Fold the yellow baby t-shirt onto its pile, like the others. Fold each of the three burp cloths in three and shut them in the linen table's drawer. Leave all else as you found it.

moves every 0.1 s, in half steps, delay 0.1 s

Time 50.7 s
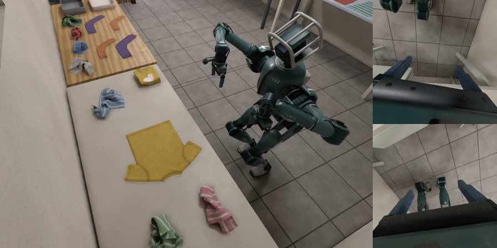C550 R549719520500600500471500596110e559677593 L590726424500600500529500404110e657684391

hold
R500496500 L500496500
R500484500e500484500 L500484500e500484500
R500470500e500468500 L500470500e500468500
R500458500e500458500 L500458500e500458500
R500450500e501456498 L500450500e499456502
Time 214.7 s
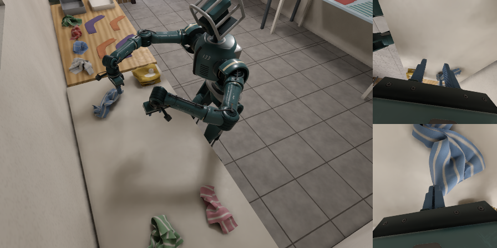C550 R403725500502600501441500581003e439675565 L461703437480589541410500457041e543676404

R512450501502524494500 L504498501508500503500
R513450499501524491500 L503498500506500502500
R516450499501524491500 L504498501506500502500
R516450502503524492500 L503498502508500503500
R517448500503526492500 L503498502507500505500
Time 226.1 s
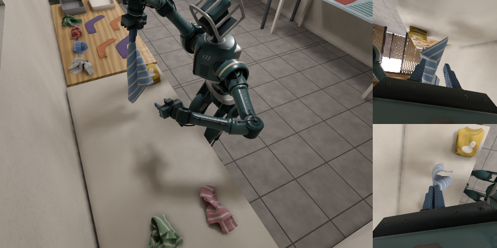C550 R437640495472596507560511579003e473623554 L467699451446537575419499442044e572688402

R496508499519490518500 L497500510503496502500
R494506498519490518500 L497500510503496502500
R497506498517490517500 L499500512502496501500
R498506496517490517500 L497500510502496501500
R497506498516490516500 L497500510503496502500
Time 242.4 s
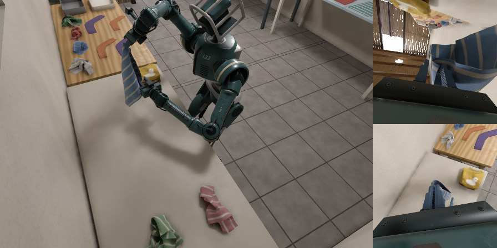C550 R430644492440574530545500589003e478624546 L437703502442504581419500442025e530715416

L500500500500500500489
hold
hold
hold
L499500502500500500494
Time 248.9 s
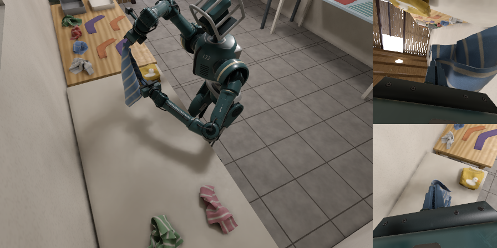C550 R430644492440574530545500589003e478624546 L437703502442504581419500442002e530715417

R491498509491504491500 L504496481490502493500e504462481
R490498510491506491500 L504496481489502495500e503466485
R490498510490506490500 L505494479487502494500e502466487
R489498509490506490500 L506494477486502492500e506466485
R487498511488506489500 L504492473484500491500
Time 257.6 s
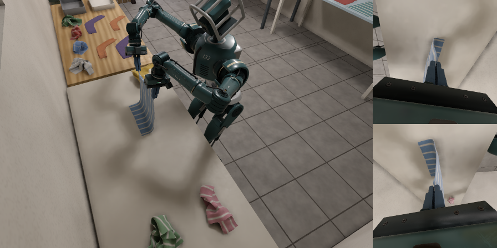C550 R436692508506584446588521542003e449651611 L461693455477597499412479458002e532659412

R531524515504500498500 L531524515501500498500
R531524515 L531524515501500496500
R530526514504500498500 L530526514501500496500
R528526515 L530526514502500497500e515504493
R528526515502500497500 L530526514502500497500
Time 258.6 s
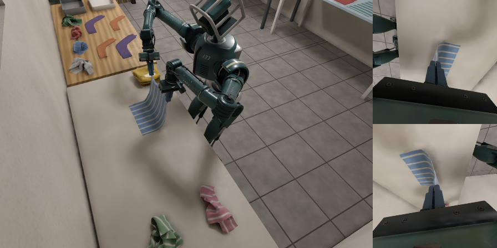C550 R452706516508587451589515542003e451653617 L477707462482598501411484458002e538663408

R525526513503500495500 L525526513502500497500
R524526512503500495500 L525524513503500495500
R524524512503500495500 L524524512502500494500
R524524512505500496500 L524524512502500494500
R522524511505500496500 L522524511503500495500
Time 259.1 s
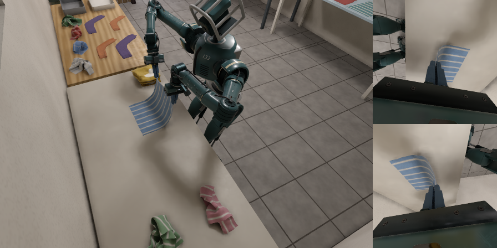C550 R459713519511588454590511543003e451655619 L484714465486599503410488457002e540666407

R523524509502500497500 L521522508502500497500
R520522509502500497500 L520522509501500496500
R519522511503500495500 L519522511502500494500
R519522508503500495500 L519522511
R519520508502500497500e500498497 L519522508502500497500
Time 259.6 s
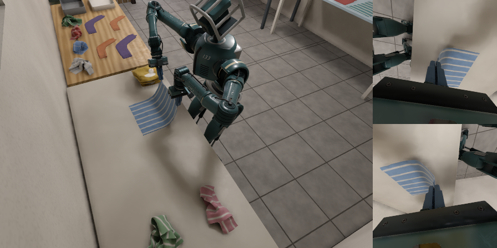C550 R464719522514589457590507543003e451657619 L490720468490599505410493457002e541669406

R519520508502500497500 L517520507502500497500
R516518509502500497500 L517518507503500495500
R516518509502500497500 L515518506
R514518508502500497500 L514518508502500497500
R514518505504500498500 L514516508501500496500
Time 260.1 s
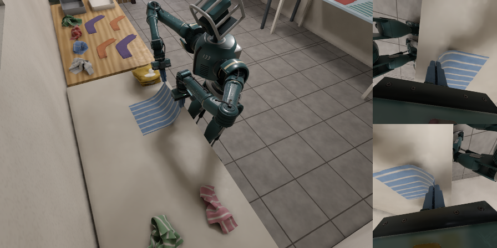C550 R469725524517589458590503543003e450657619 L495725470493600507410497457002e542671405

R513516506504500498500 L513516506e500496500
R511512505502500497500 L511514505501500498500e503498500
R507506505
R502502501 L502502501
hold
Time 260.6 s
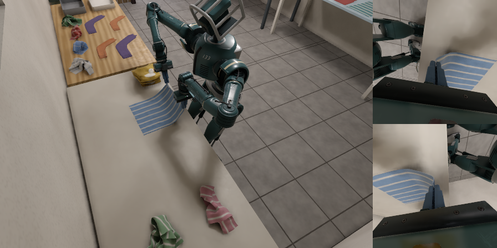C550 R472728526519590460590500543003e449658618 L498729472496600508410499457002e542672405

hold
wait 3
R495506497502502497500 L495504497501500496500
R487510494503502495500 L491508496503500492500
R483512490504500491500 L487512494504502491500
R483512490504500491500 L486512492504502491500
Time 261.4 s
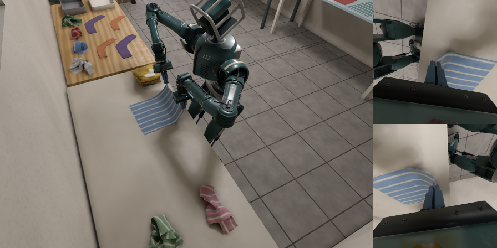C550 R471730525520590461591498542003e449659617 L497730471498600509410502457002e541673405

R483514490505500489500 L486512492505500489500
R480514491505500489500 L485512494505500489500
R480514491506500487500 L485514494506500487500
R481514492508500489500 L485514494506500487500
R483514490508500489500 L484512491506500487500
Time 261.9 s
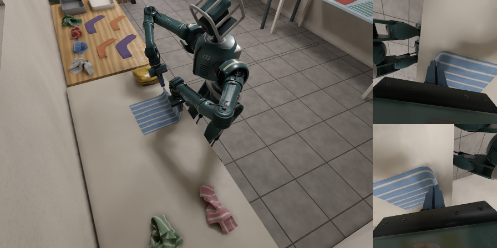C550 R466733522530589466590486542003e445662613 L493734470509599514410514458002e538675406

R484514491509500487500 L484512491508500486500
R483514493508500486500e490506473 L483512493508500486500
R483512493508500486500e490508476 L483512493506500485500
R485512494509500487500 L483512493506500485500
R486512492510500485500 L481512492509500484500
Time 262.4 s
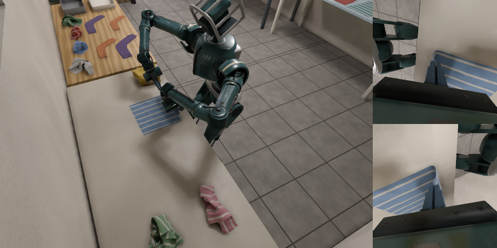C550 R461737520541587473587472541003e442665606 L488737468522595520413529459002e533678408

R486514492509500484500 L484512491509500484500
R483514493509498484500 L484514491508500486500
R483514493509498487500 L481514492506500485500
R484514491509500487500 L481516492506500485500
R481516492509500487500 L481516492508500486500
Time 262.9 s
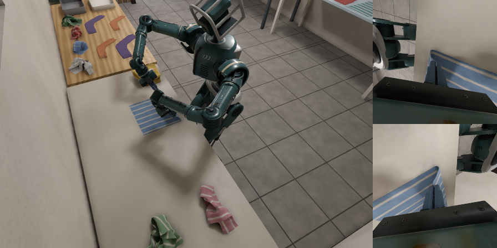C550 R457740518553582481581456538003e439670598 L483740465536590527419544462002e527682410

R481516492508500486500 L481516492508500486500
R483516493508498486500 L483516490508500486500
R485516494509498487500 L484514491505500486500e477508515
R486516492508500489500 L485514494504500488500e473508518
R486516492507500490500 L485514494505500489500e476512517
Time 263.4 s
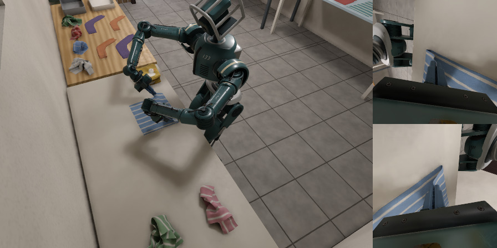C550 R452744516564576487575443535003e437675590 L479745463548582532426557465002e520686414

R487514494505498489500 L486514492505500489500e482514514
R487510494504498491500 L487512494506500492500
R491514496506500492500 L489514495504500491500
R491510496505500493500 L490510497503500492500
R495506497 L494506498
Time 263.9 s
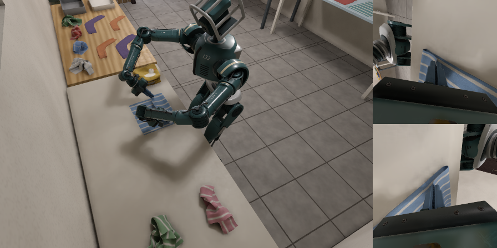C550 R448748514571570492569435532003e436681583 L475748461555575536432566468002e514690419

R498500499501500498500 L498502499501500498500
hold
hold
hold
hold
R497502498 L498502499
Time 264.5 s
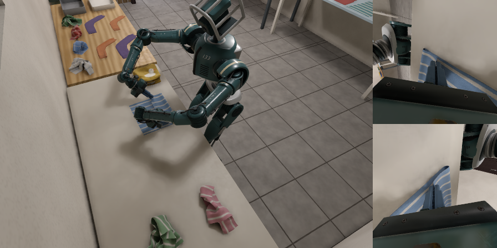C550 R448748514572569493567433532003e436682581 L474749461557574536433567469002e513691420

R492506497 L498504499
R492508497 L498506499
R492506497500500500514 L498506499500500500514
R495502497 L498502499
R497498498 L497498500
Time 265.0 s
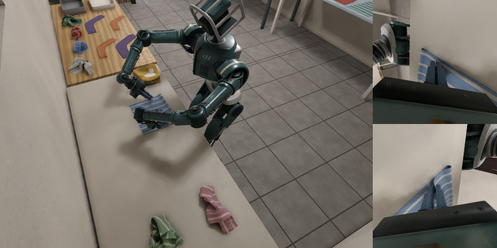C550 R446750513572569493567433532012e436683580 L474750461557574536433567469007e513691420

L496498499
R497500500 L497498498
R497500500 L497496498
R496498499
R497498498 L497496500
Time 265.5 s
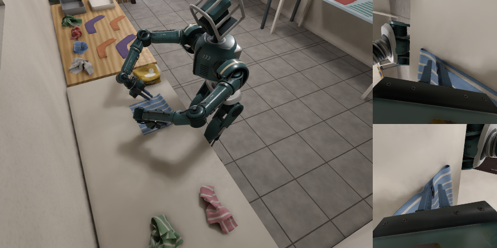C550 R445749513572569493567433532016e436683579 L473750460557574536433567469016e512691421

R497496498 L497496498
R489488502 L490486493
R478478507 L485476490
R473474508 L482472487
R472476505502500501503 L480476486500500500503
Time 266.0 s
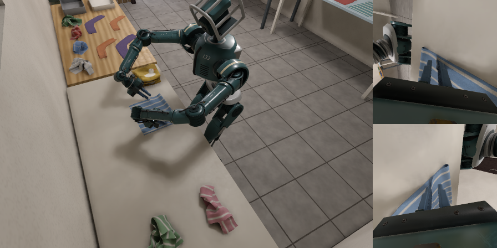C550 R442746513572569492567433532017e436682579 L471746459557574536433567469016e511690421

R475482497501502506500 L479482488498496503500
R479488492502506511505 L481488489493492507500
R481490489502508514500e502472497 L480492491490490510500
R482492487504508515500e504472498 L481492492490490510505
R484492484504510518500 L483494490490488510500
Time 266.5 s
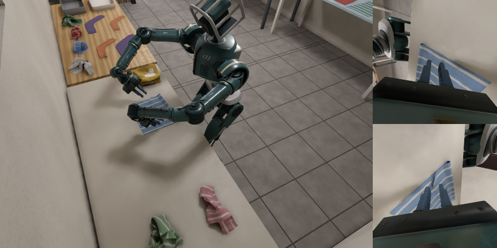C550 R436742512566575491574439527022e436678578 L465742456551578536432562462023e510687422

R484494484504510518505 L483494490489486512500
R483494486504510518500 L483494493489486512500e511480488
R483494483503510520503 L483494493489486512504
R483496483503510520500 L484496491489486512500
R486496482503512520500 L484498491488486514503
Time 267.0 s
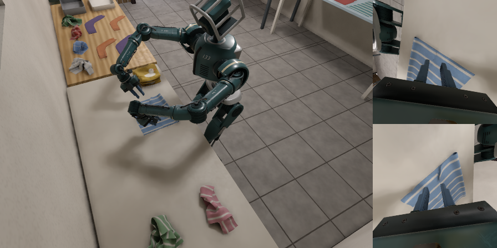C550 R431740507551585489586452518030e437672577 L460740453538587533431550447028e512683420

R484498484505512521500 L484496491488486514500
R483496486505510521504 L483496493488486514500
R483498486504512518500 L483498493489486512500
R484500488504514518500 L483500493489486512503
R483502490507516515500 L483502490487484511500
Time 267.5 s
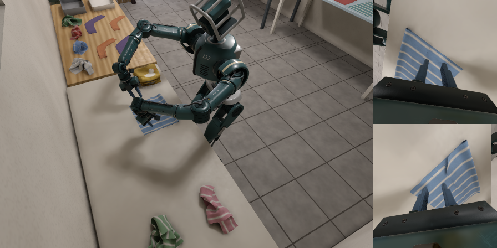C550 R427739503533594488594467505034e438666575 L456739451523594527434535434034e516680417

R483504490508516513500 L483502490487484508500
R481508492509518511500 L483506490488482506500
R483508493507518510500 L483508490488482506500
R484510491507518510500 L483512490488484506500
R484514491507516510500 L484514491489484505500
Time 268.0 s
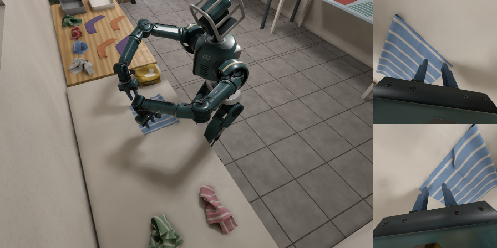C550 R422741501521597491597478488034e440663571 L451741449512598519443522421034e516678417

R486514492507516510500e501508488 L486516492489484505500e495494504
R487516494506516509500 L484516491489486505500e494494505
R489516495506514509500 L486514492492486504500e495500504
R489514495506514509500 L489518492492486504500e492502504
R489514495504512508500 L489518492492488504500
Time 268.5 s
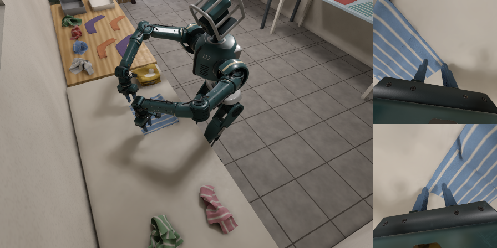C550 R419745499511599495595488473034e440664567 L447745446506599511455512412034e515678418

R488514496505512506500e501510491 L489516495492490504500
R492514497505510506500e499516492 L490514493493490503500
R495512497504508505500e499512494 L492512494493490503500
R497506498e500506497 L495506497
hold
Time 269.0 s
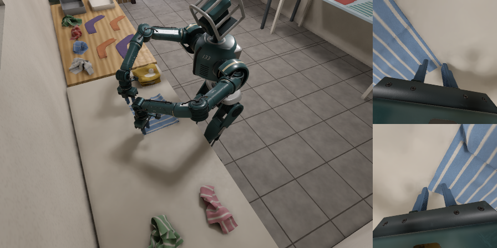C550 R416748498505600498593495464034e440666564 L445749445502600505463505407034e514678419

R500500500500502500500
hold
hold
R500502500 L500502500
R497508498 L496508499
R495516497 L494516498
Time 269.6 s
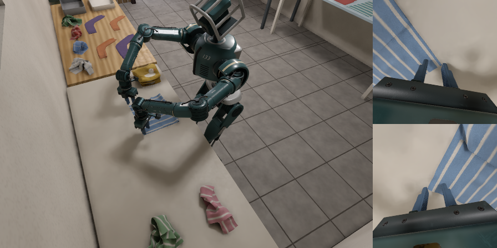C550 R416749498505600498593495463034e440666564 L445749445502600505463505407034e513678419

R495520497 L492520497
R495518497 L493520495
R497514498 L497514498
R498510499 L498508499
R500508500 L500506500
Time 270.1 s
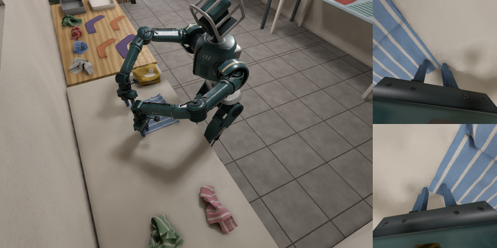C550 R415753497505600498593494463034e440670562 L443754444502600505463505407034e512681420

L500506500
L500506500
R500506500 L500508500
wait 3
R500506500500500500495 L500508500501500498494
R501506498 L500506503
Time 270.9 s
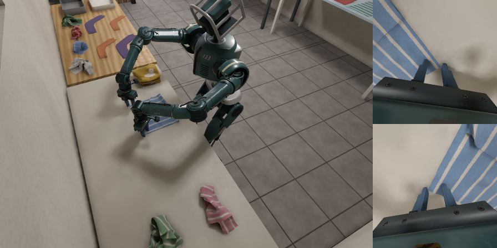C550 R415753497505600498593495463034e440670562 L443754444501600504463505407034e512681420

R504506498501498498489 L501506506501500498492
R507506497 L503506507
R507506497500500500495 L504506505500500500495
R508506499 L504506505
R508506499500500497494 L504506505501500498494
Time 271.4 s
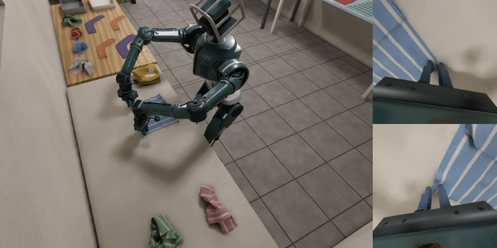C550 R416753497504600498593496463018e440669562 L443754445501600504463504407018e512681420

R506506499 L503506507
R506506499501500498496 L503506507501500498496
R507506497 L504506508
R507506497500500500495 L504508505500500500495
R507506497 L504508505
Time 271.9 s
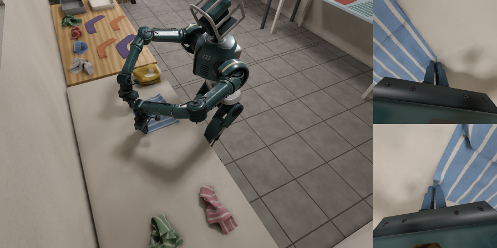C550 R417753496504600499593495463003e440669561 L444754446502600505463505407003e512681420

R506506499 L502506504
L502508504
hold
L502506501
hold
R502508501
hold
hold
R502506501 L502508501
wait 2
R500500500
R502500501
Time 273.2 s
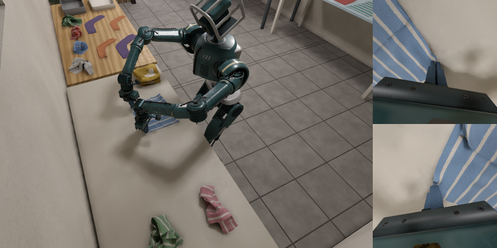C550 R418753496504600498593495463000e441669561 L444754447501600504463504407002e512681420

R502498501
R500494500
R500490500
R500490500500500500508
R500492500
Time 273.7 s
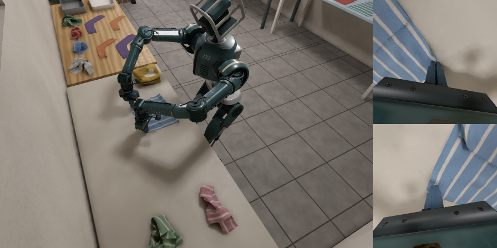C550 R418752496505600498593495463000e441668562 L444754447501600504463504407002e512681420

R498494499500500500515
R496494499
R494494501500500500509
R494494501
R494496501500500500508
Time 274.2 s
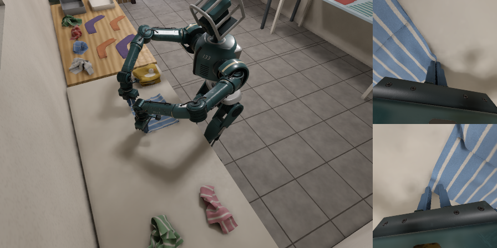C550 R418750496504600498593495463023e441667562 L444754447501600504463504407002e512681420

R493498503
R493498503500500500505
R496498502
R496500502
hold
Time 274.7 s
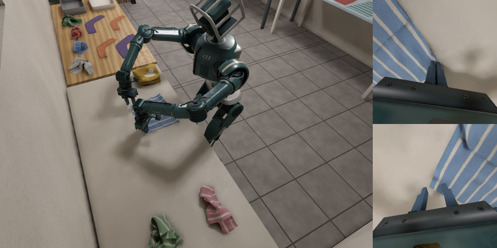C550 R416749497504600498593495463037e441667563 L444754447501600504463504407002e512681420

hold
hold
R500504497
R502514497
R504520498
R504522498
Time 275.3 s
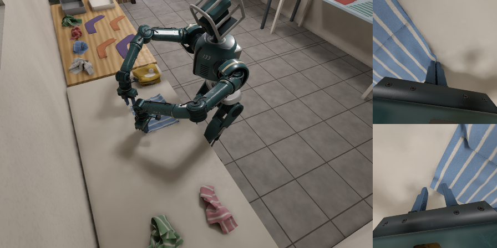C550 R416750497504600498593495463037e440668562 L444754447501600504463504407002e512681420

R502518497
R501512498
R500508500
hold
hold
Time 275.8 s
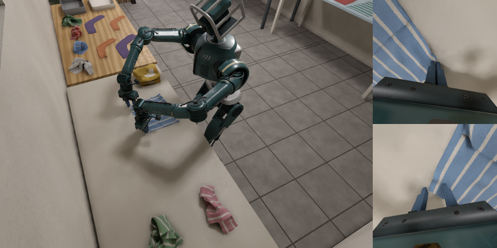C550 R417753497504600498593496463036e440669562 L444754447501600504463504407002e512681420

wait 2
R500508500500500497500
R500508500500500497495
R501508498
R504508498500500497490
R508506496
R511506495500500497494
